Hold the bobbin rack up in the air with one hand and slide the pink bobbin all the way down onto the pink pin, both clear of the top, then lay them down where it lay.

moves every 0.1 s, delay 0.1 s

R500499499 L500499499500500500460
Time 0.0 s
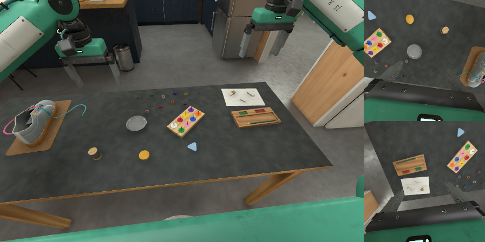C550 R567563377501600500401501488110e626547318 L434575351500600499401500489110e368559298

R497502498499501500500 L501500499500499500460
R493506498498503500500e497495502 L501502500499496500460e501496501
R485515498497506500500e495490503 L503506503497493499462e503492500
R477523498495509500500e491487505 L504509505495490499500e503490502
R470531497493512500500e485488509 L506512506494486499500e503489504
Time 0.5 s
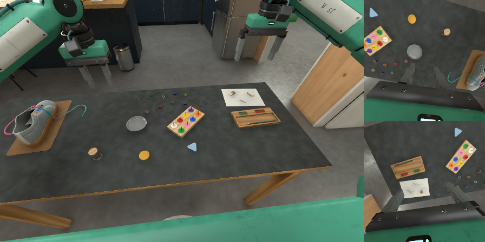C550 R563568377501600496400500494110e625545319 L435577352501600496402500482040e368557298

R465535497491514500500e481489512 L507513507494484498500e504485503
R462538496491515501500e478499516 L508515508494483497500e505484503
R462539496491515502500e477511518 L509515508493482497500e506486504
R462540497491515502500e477519518 L509515508493482496500
R461540497491516503500e477520517 L509514508494482496500
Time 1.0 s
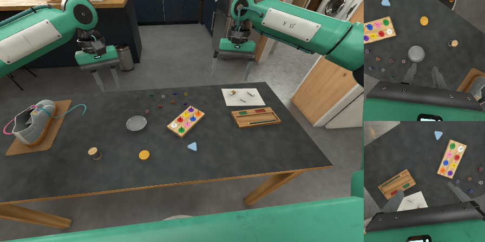C550 R545587376497598480402501520110e616542325 L439584357508599485411500453040e370549300

R460539497491516504500 L509516508494482495500
R460538497492515504500 L509515509495482495500
R461539497492515504500 L510515509495483495500
R461539497492515505500 L510514509495483494500
R465538498492515505500 L510515509495482494500
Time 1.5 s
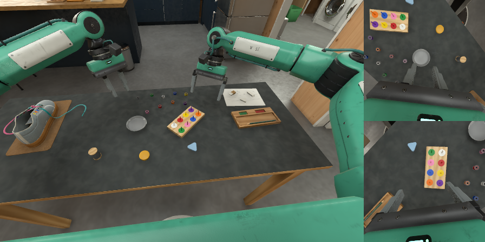C550 R524608375484593467411501546110e605554332 L444593362522595479431500428040e373554302

R470536499493514505500 L510514510496482494500
R480529498495511505500 L510515510496482493500
R492520498498507503500 L510514510497482493500
R499511499499504502500 L510514510497482493500
R500504499 L510514511498483493500
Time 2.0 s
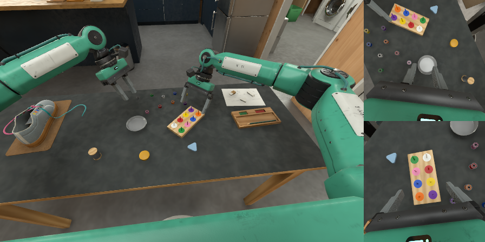C550 R513624374471588463422500562110e599566334 L449601367539590482458500409040e373561302

L510515512498483492500
L509515512498482492500
L509514512499482492500
L510514512500482492500
L510514512500482492500
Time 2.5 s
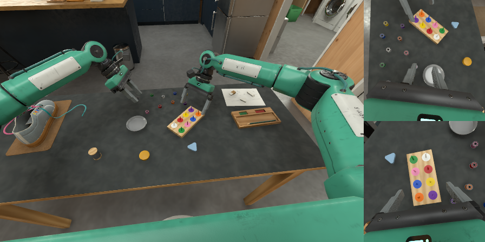C550 R513625374470588463422500563110e599567334 L454609374555583494489500401040e372569300

L509515512500482492500
L508516511501483492500
L507517511502483493500
L506518509502483493500
L505520507502484493500
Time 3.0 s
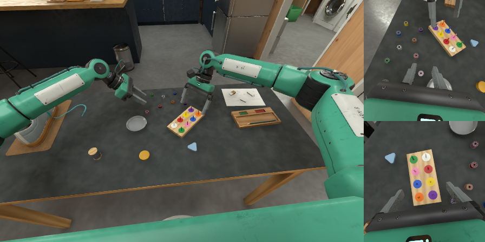C550 R513624374470588463422500563110e599567334 L459618381565575514520500402040e370577297

L503518504502488495500
L501513502501492497500
L500507500501496498500
L501503499
hold
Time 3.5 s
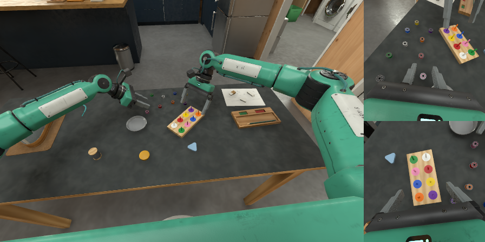C550 R513625374470588463422500563110e599567334 L459625383567570526536500407040e368583293

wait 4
R500498498 L500498499
hold
hold
hold
R502503499 L500503498
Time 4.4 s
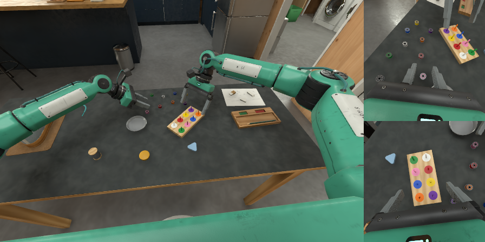C550 R513624374470588463422500563110e599567334 L459625383567569526536500407040e368583293

R502509500 L499508496
R503517500500499500500 L497515495
R502523500 L497519496
R502523499 L498521497e502506500
R501519499 L499517498e503505501
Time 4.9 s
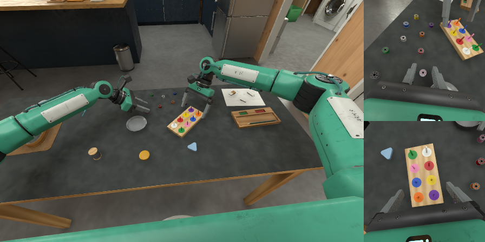C550 R514632374470588462422500562110e599570334 L458632381567569526536500407040e367586291

R501513499 L500511499
R500508499 L500507499
R500503499
L500500499
L501499499
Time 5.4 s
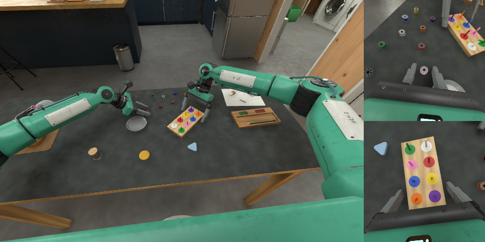C550 R514638374470588462422500562110e598573334 L458637381567569526536500407040e368588291

R501499499500500500460 L501499499500500500475
R500499499500500500460
R500499499500500500460
R500499499501500500460
R500498499501500500490 L500498499
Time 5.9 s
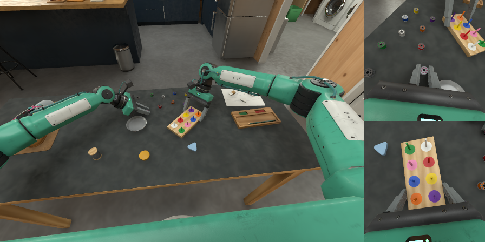C550 R514638374470588462422500562089e598573334 L458637381567569526536500407019e368588291

R500494499500500500490 L500494499500500501494
R500486499500500500490 L500487499
R500472499 L500476499
R499461501500502500500 L501465499
R493456509499506500500 L502455499
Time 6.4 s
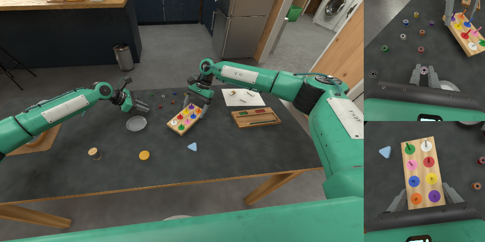C550 R514630374470588463422500562089e599571333 L458631381567570526536500407019e367586291

R485459518499511501500 L504451500
R479472525500515501500 L512451503e506480513
R477486529500518500500 L523455507500500499500e513478520
R476494531500519500500 L534464510e521483525
R476497531500519501500 L541473512500499500500
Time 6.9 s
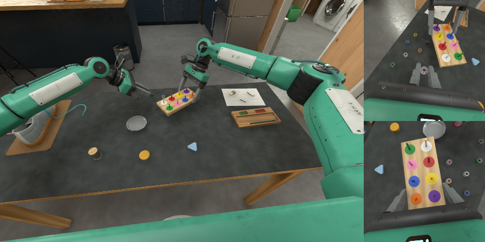C550 R505616386462588471439501579089e593564337 L465607384567570526536500407019e368575296

R479498529500517501500 L541481511
R482499525501515500500 L536486510
R486499517501511500500 L524494506
R491499509501507500500 L512501503
R497499504 L504503500
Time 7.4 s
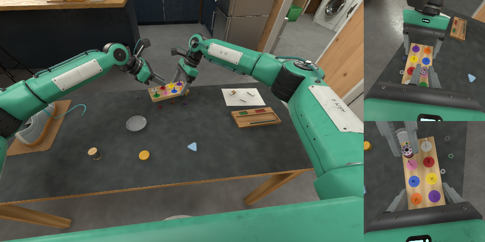C550 R495615399456588482462500592089e581563339 L482600389566570526537500407019e380570307

hold
hold
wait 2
L500502499
L500505499500500499500
L500507499
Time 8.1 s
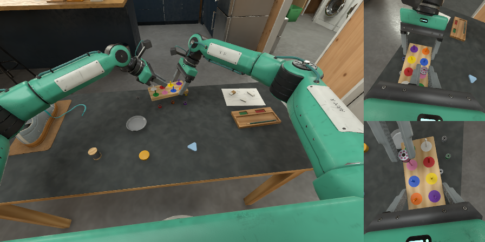C550 R494615400456588483463500593089e580563340 L482601389566570526537500407019e381571307

L500506499501500499500
L500503499
hold
L500499499
R500498499
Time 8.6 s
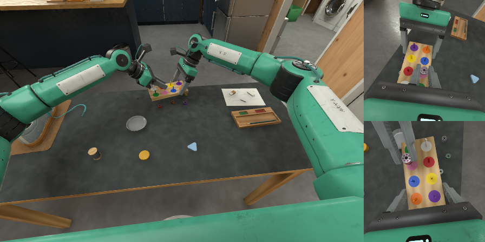C550 R494616400456588483463500593089e580563340 L482604389567569527537500407019e381573307

hold
L500500499
R500498498500500501500 L500501498
L500502498
L500502499
L501502499
R501499499 L501503499
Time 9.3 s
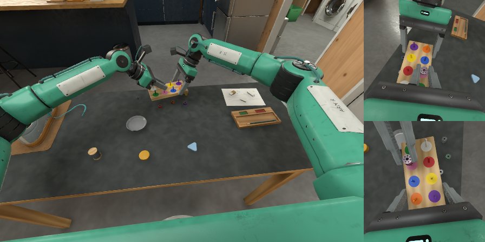C550 R494615400455588483463500593089e580563340 L482605389567569527537500407019e381574307

L501503499
L500504499
R500498499 L500504499
L500505499
L500505499
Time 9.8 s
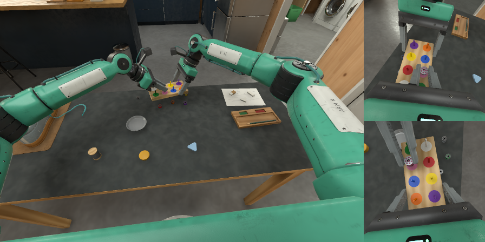C550 R494616400455588483463500593089e580563340 L482607389567569527537500407019e381575307

L500505499
L500504499
L501504499e503500502
L501503499
L500501499
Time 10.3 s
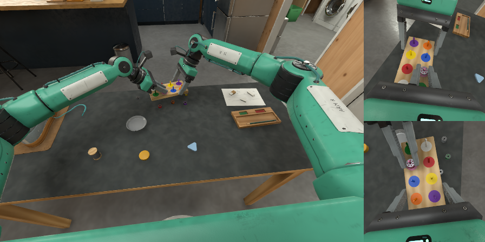C550 R494616400455588483463500593089e580563340 L482611389567569527537500407019e381576306

L500501498
L500501499
hold
L500500499499500501500
hold
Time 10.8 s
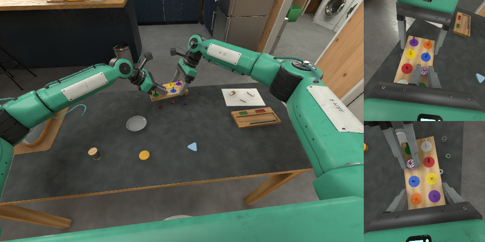C550 R494616400456588483463500593089e580563340 L482612389568569527536500407019e381576306

hold
L501500498500500500510
L501500498500500500508
L500499499
hold
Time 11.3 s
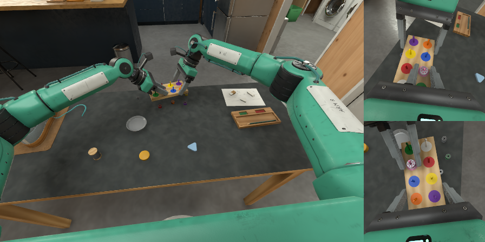C550 R494616400456588483463500593089e580563340 L482612389567569526537500407027e381576307

L500498499
L501493499
L500485499
L499471498
R501498498 L496461497
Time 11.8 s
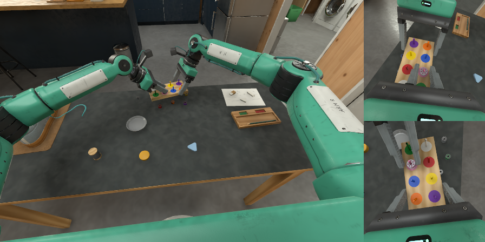C550 R494616400455588483463500593089e580563339 L482608389567570526536500407027e381575307

R503499494500498500500 L487460493
R507499489500495500500 L479468490
R514500481499491501500 L479478490e485489490
R520500473499487501500 L485488492
R525501467500483501500 L493495496
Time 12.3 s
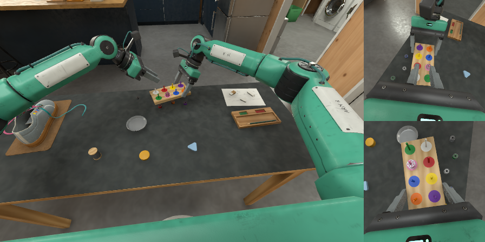C550 R498616394457588478455500589089e584563339 L474592386567569526537500407027e376567304

R527501464500481500500 L499497498500500500500
R528504463499480500500e522501493
R526510465499481500500 L500499499
R520525473500484500500
R513538483500488500500
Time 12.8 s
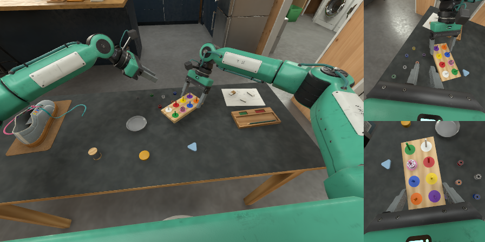C550 R511620377466588465428500569089e598565335 L473591385567569526537500407027e374566303

R506539491499493500500
R502531497
R500520499
R500511499
hold
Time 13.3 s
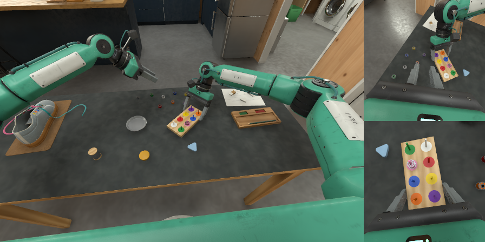C550 R514636374470587462422500563089e599574333 L473592385567569526537500407027e374567302

R500501498500500500521
hold
hold
hold
R501498499
R500495499
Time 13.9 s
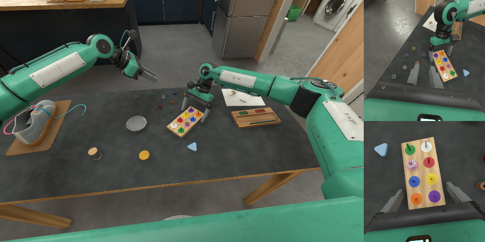C550 R514637374470587462422500563110e599574333 L473592386567569526537500407027e374567303

R500489499
R500480499
R501470499
R500461499
R500457499e499479503
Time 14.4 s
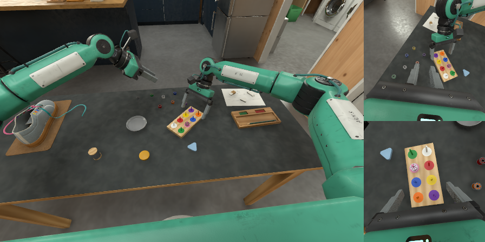C550 R514630374470587462422500563110e600571333 L473592386567569526537500407027e374567302

R500459500
R501465499
R500475499
R500484499
R500493499
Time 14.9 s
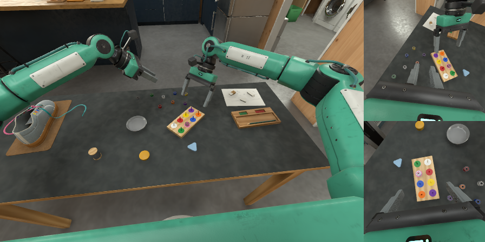C550 R514611374470588462422500563110e601562334 L473592386567569526537500407027e374567303

hold
hold
hold
hold
hold
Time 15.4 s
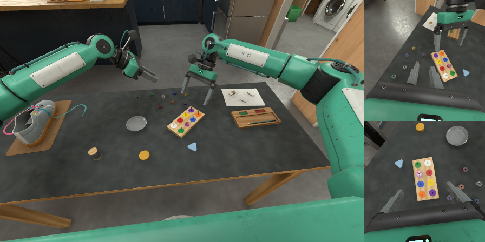C550 R514610374470587462422500563110e601561334 L473592386567569526537500407027e374567303

hold
hold
hold
hold
hold
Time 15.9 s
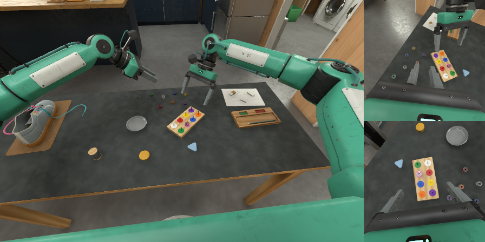C550 R514610374470587462422500563110e601561334 L473592386567569526537500407027e374567303

done
